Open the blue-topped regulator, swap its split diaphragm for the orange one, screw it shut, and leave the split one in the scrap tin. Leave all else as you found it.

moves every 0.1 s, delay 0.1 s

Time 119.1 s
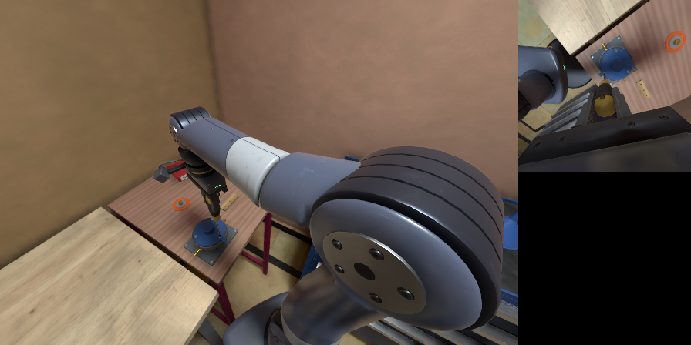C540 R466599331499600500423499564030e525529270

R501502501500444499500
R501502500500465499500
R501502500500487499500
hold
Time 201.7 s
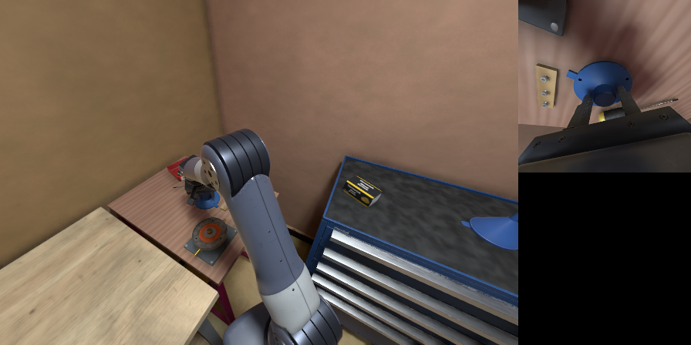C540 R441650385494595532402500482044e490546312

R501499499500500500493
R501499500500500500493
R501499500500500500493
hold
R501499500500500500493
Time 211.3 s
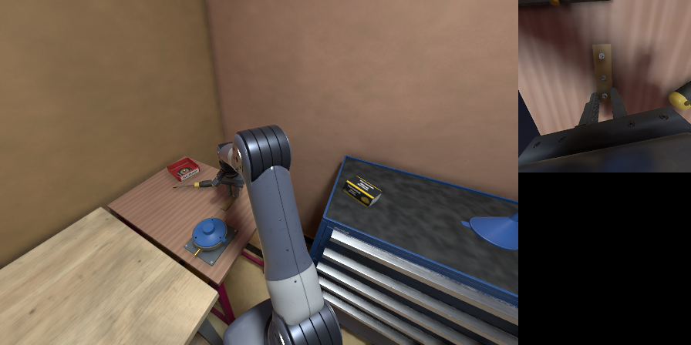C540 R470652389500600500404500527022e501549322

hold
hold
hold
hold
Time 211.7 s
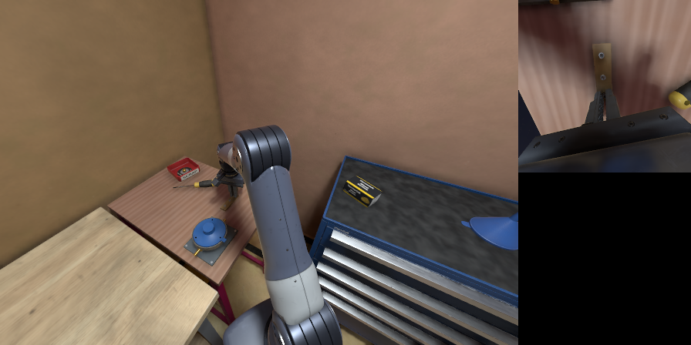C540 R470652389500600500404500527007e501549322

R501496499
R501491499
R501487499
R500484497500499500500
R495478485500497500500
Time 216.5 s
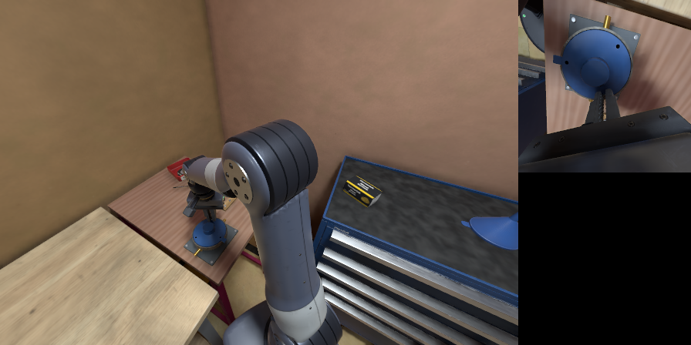C540 R456640349500600500400500499007e503535295

hold
hold
hold
hold
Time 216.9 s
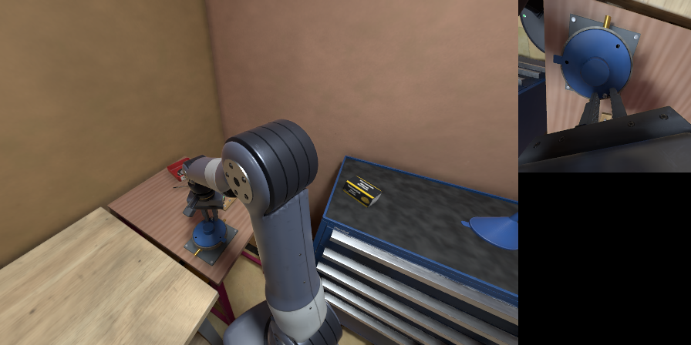C540 R456640349500600500400500499021e503535295

hold
R501491499
R502484501500502500500
R505486511500512501500
R508494521500525501500
R510500527500536500500
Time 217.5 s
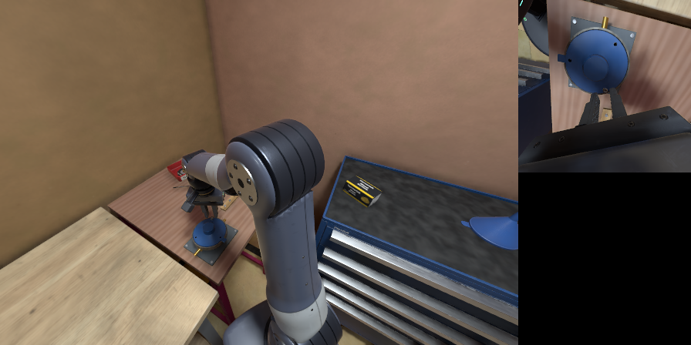C540 R456636351500600500400500506021e505534295

R510504529500542500500
R511507532500544500500
R512509534500545500500
R512509532501545500500
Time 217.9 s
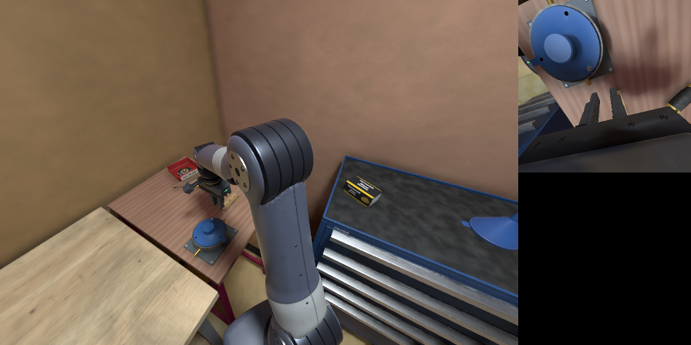C540 R460637364500600499421500561021e503537302

R511508529501544501500
R509508524501539501500
R508510521500531500500
R506511516500518500500
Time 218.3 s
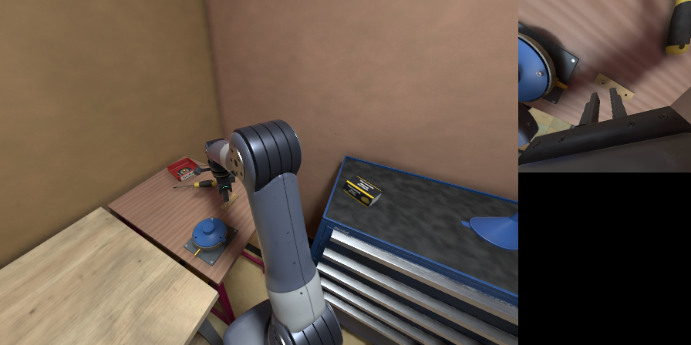C540 R465641376500600500473500596021e502541311

R504512510500506500500
R502508504
hold
hold
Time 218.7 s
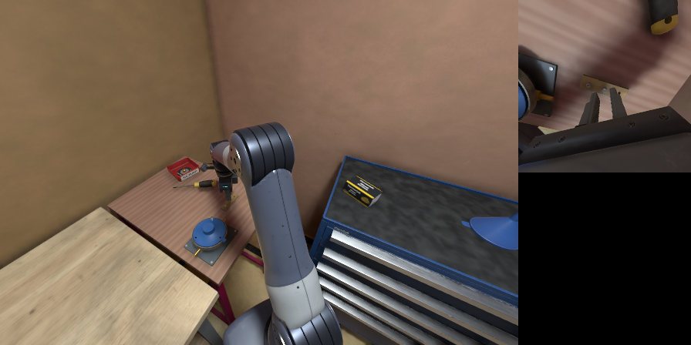C540 R466646382500600499489501599021e501545316

hold
hold
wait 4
R501505499
R501511499
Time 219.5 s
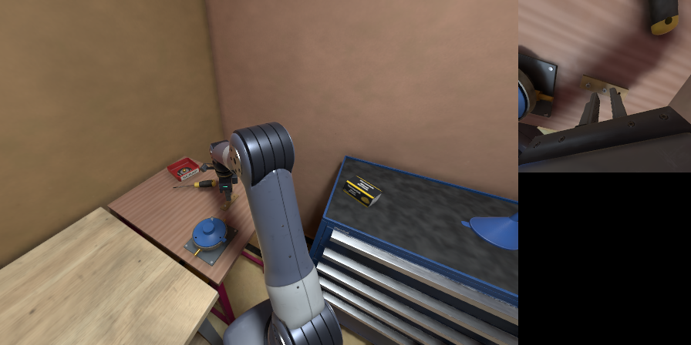C540 R466646382500600500489500599021e501544316

R501513499
R501511500
R501506500
hold
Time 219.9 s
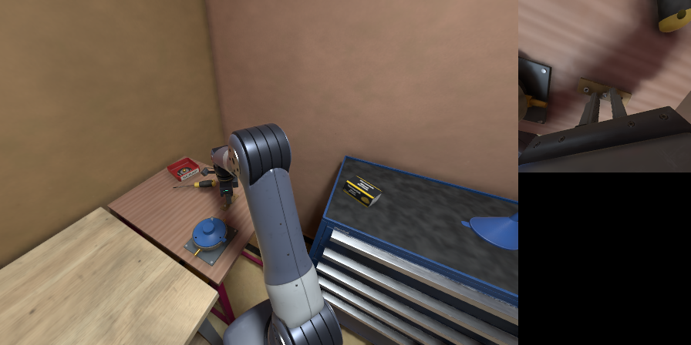C540 R466652381500600500489500599021e500546318

hold
R501499499500500500478
hold
hold
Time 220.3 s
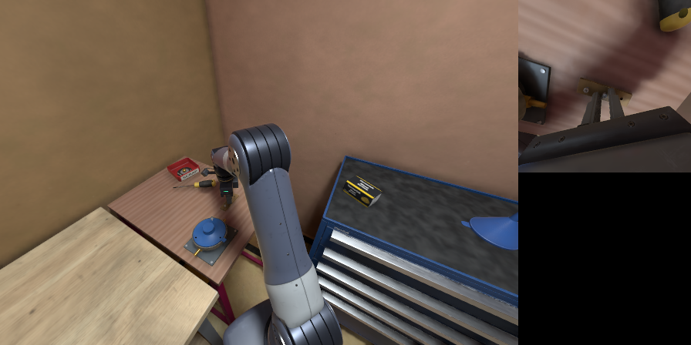C540 R466652381500600500489500599012e500546318

hold
hold
hold
R500496500
R501492499
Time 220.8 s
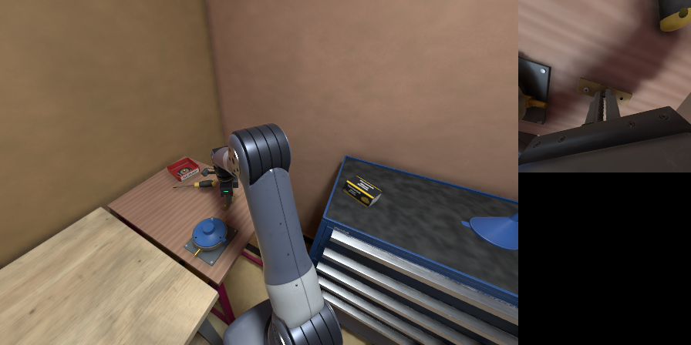C540 R466652381500600500489500599007e500546318

R501488499
R500484498
R497475492
R494468482500498500500
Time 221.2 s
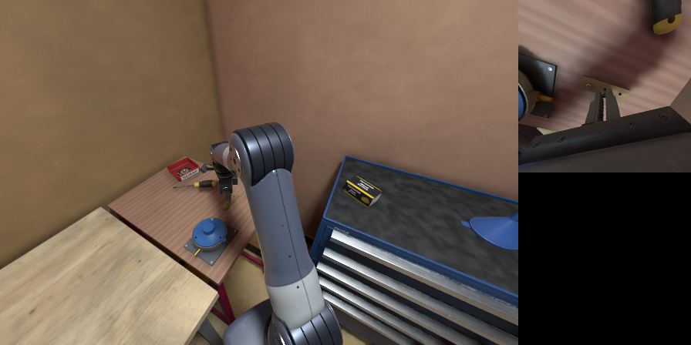C540 R466646381500600500489500599007e501545316

R489470470500493500500
R485479462500489500500
R483486458500488500500
R483489456500489500500
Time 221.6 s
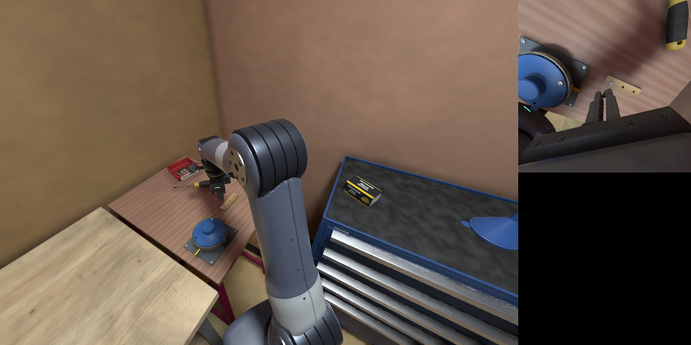C540 R461635368500600500477500597007e503538305

R482490455499489500500
R482491455499489500500
R482492455499489500500
R483493456500489501500
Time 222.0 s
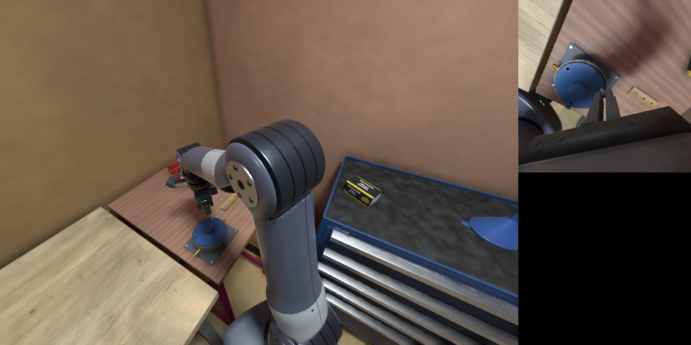C540 R454631351501600500463500593007e505534293

R484498460500489501500
R486504466499491500500
R491511479499495500500
R497514492
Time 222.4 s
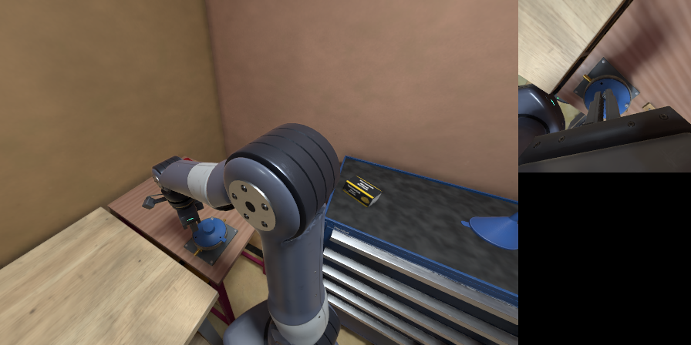C540 R447630333500600500449500586007e506532286

R500510498
R501503500
hold
hold
hold
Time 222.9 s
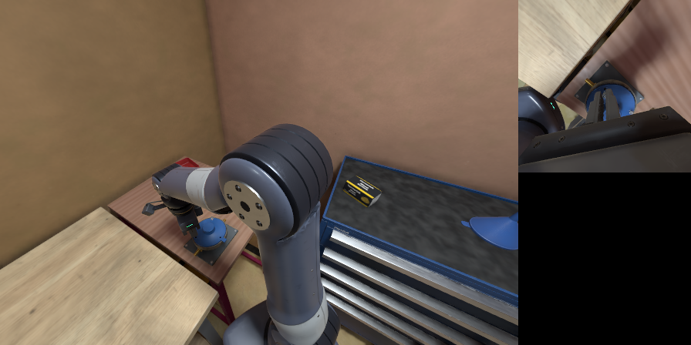C540 R446634331500600500448500586007e505532286

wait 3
R501501500
R501503500
R501504500
R501504500
R501504500
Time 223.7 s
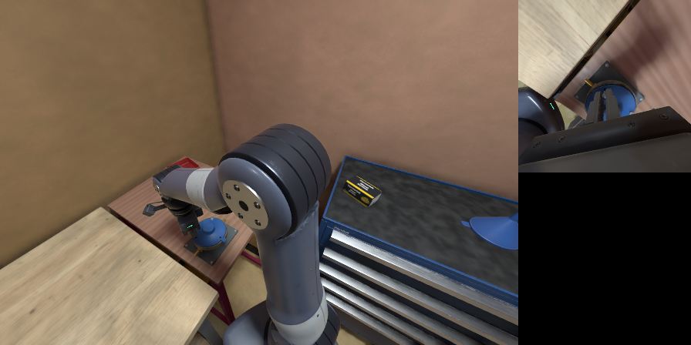C540 R446636331500600500448500586007e504533287

R501504500
R501505500
R501505500
R501504500
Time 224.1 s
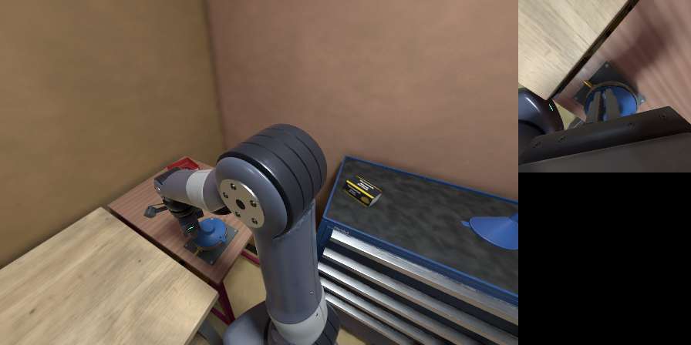C540 R446638331500600500448500586007e503533287

R501504500
R501504500
R501504500
R501503500
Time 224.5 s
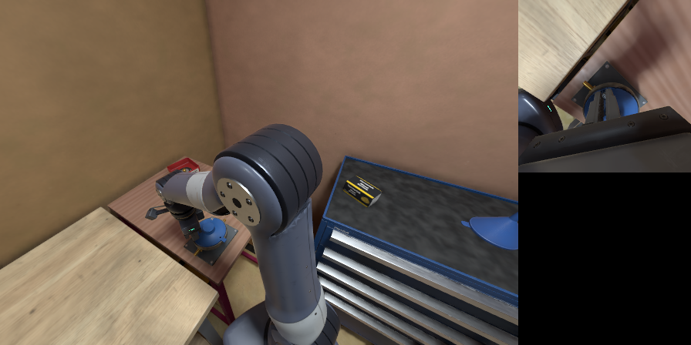C540 R446640331500600500448500586007e503533288

hold
R501499500
hold
hold
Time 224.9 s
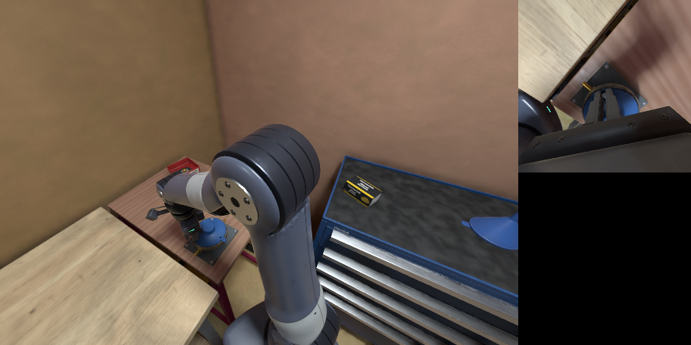C540 R446641331500600500448500586007e502533288

hold
hold
hold
R501499499500500500514
hold
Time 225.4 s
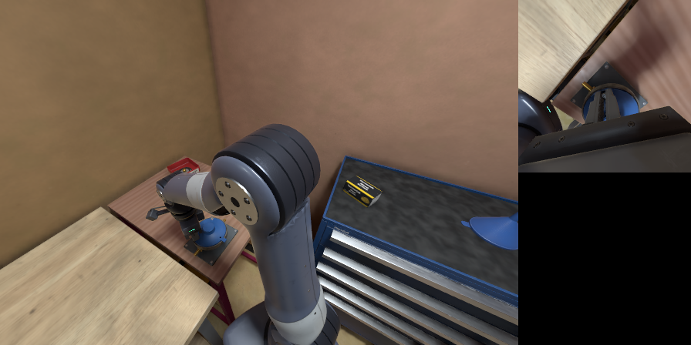C540 R446641331500600500448500586007e502533288

hold
hold
hold
hold
R501489500
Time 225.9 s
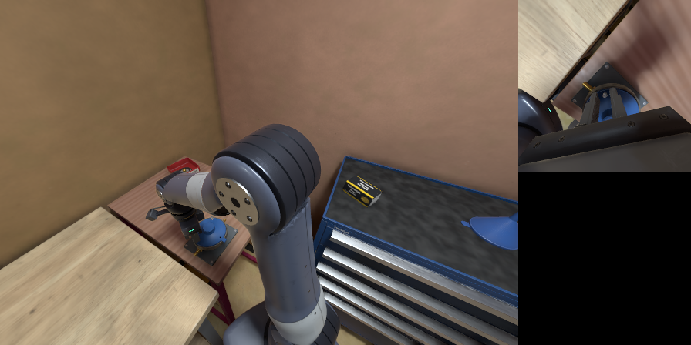C540 R446640331500600500448500586021e502533288

R502478501
R505470508500504500500
R508469518500510500500
R513482530500524500500
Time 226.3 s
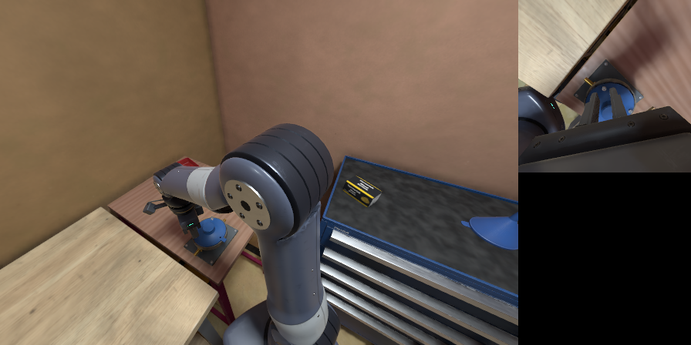C540 R446632332500600500450500587021e505532286

R516501539500537500500
R518514544500541500500
R518518545500539501500
R519520545501539501500
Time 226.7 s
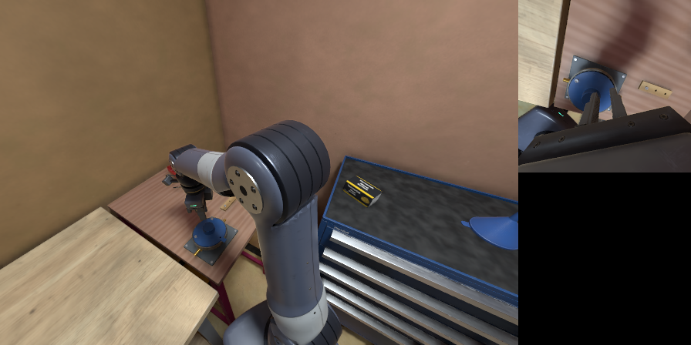C540 R452631348500600500495500600021e505534292

R518520544501539500500
R516519541500538500500
R514519535500534500500
R511518524501521500500
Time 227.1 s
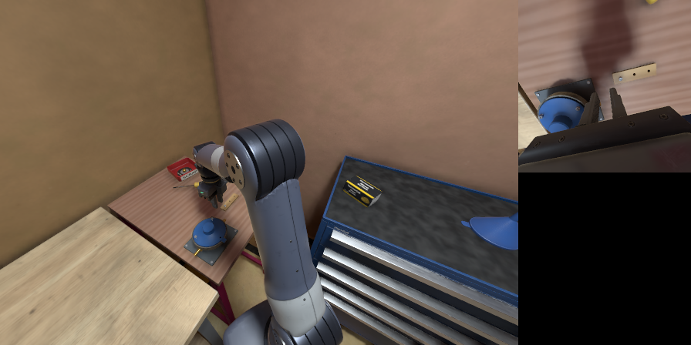C540 R459639367500600499551500586021e501539306

R506515513
R503508505
R501503501
hold
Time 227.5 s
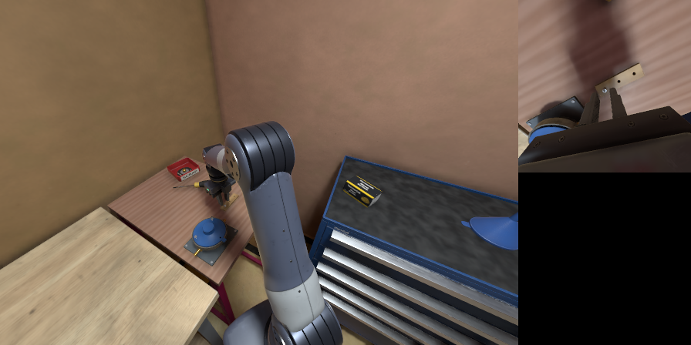C540 R462646374500600500566500575021e500542312

hold
R501499499
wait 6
R501505499
R500512499
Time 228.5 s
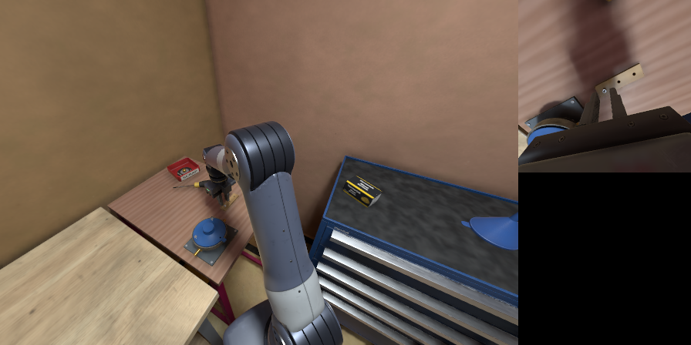C540 R462646374500600500566500575021e500542312

R500514499
R501511500
R501506500
hold
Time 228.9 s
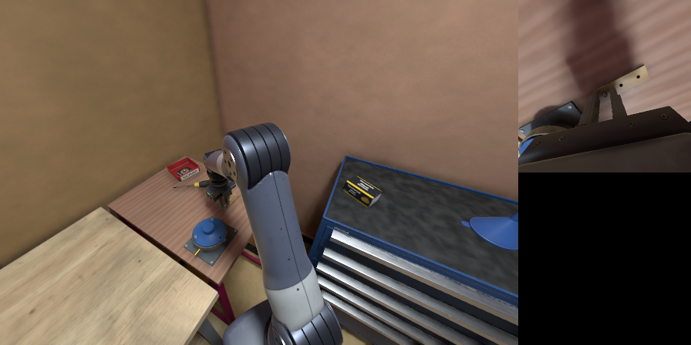C540 R462651374500600500566500575021e499544314

R501499499
R501499499500500500478
hold
hold
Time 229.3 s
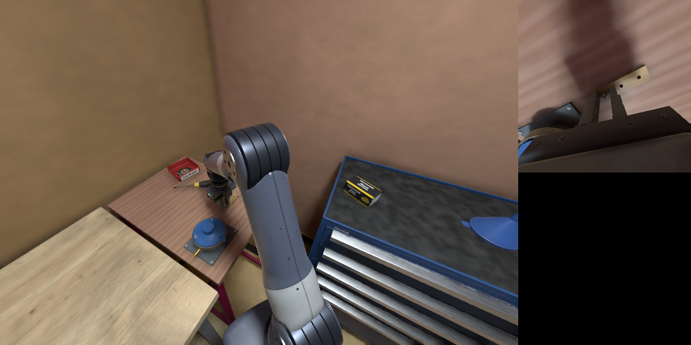C540 R462652374500600500566500575020e499544314

hold
hold
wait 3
R501495500
R501491500
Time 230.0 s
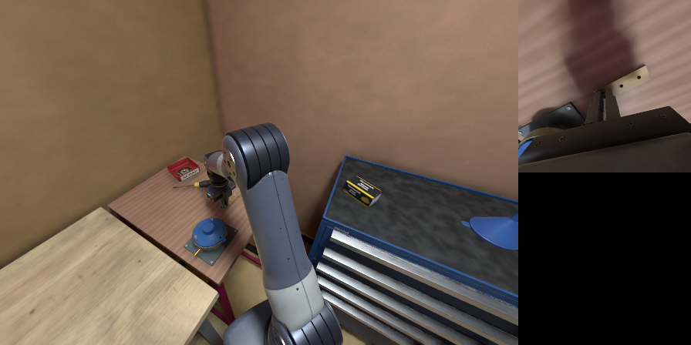C540 R462652374500600500566500575007e499544314

R501486499
R501482497
R502474487500499500500
R503467474500497500500
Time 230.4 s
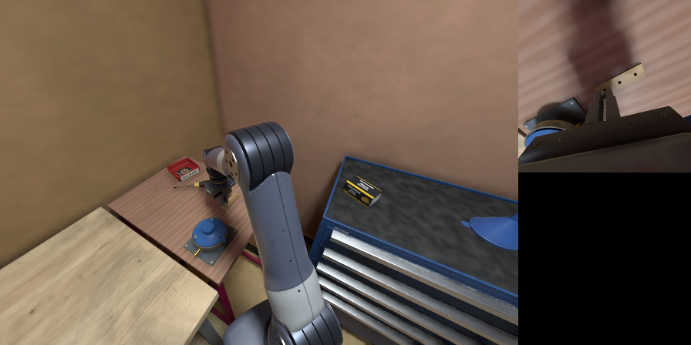C540 R462647374500600500566500575007e500542312

R504472460500494500500
R505482451500492500500
R505489449499492500500
R505491448499492500500
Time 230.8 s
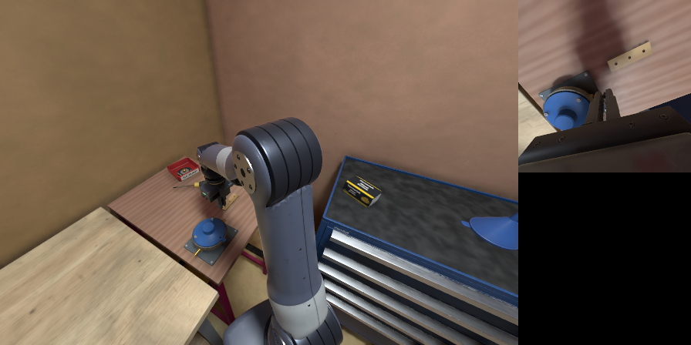C540 R464635358500600501560499580007e507535297

R505494449499492500500
R505497452499492500500
R504503466499495500500
R502507480
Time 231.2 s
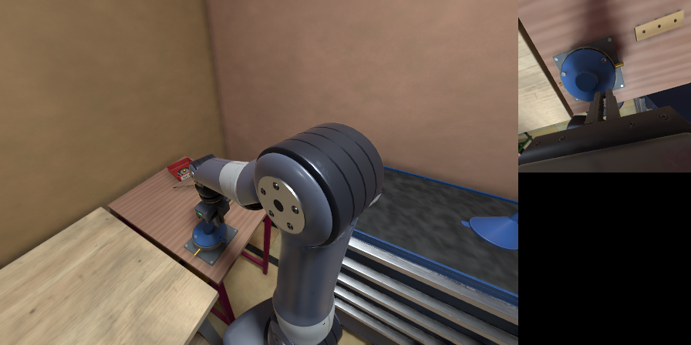C540 R466632337500600500550499587007e515530282

R501506492
hold
hold
hold
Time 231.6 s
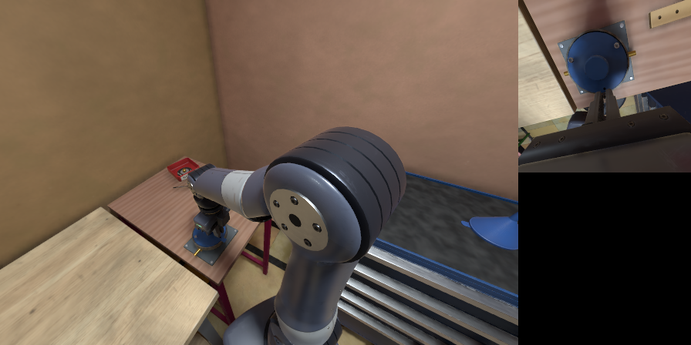C540 R466634332500600500548500587007e516530279

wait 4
R500501500
R500503500
R500504500
R500504500
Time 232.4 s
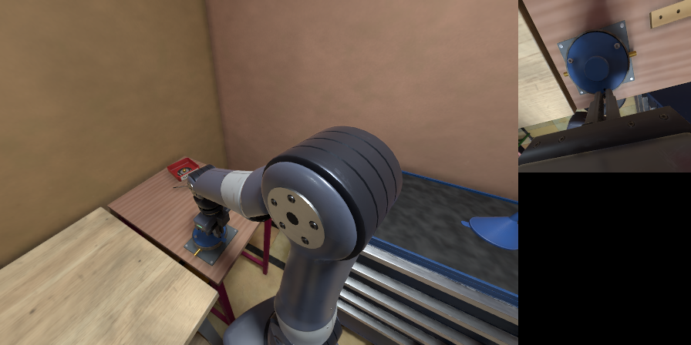C540 R466635332500600500548500587007e516530280

R500504500
R500504501
R500504501
R501505500
